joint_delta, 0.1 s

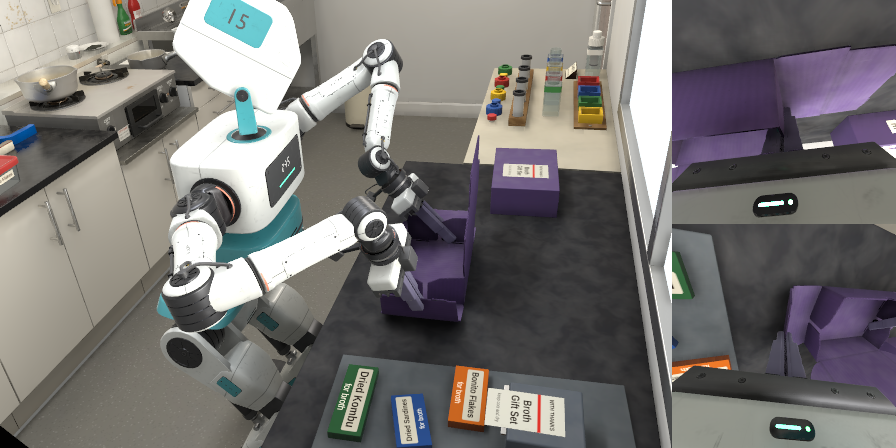R joints 102 65 -88 108 -77 75 -135, 487 -237 77, 26 35 -90, -2 94 35, 2. L joints 123 23 -127 125 57 -65 115, 504 103 20, 68 2 -73, -4 100 0, 3. Torso joints 198. Base. Camera 674 -1188 832, -29 81 -51, 95 29 -8

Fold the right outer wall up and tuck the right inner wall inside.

R555423495493477570568498 L480489490488489501512501 T498 B500500500
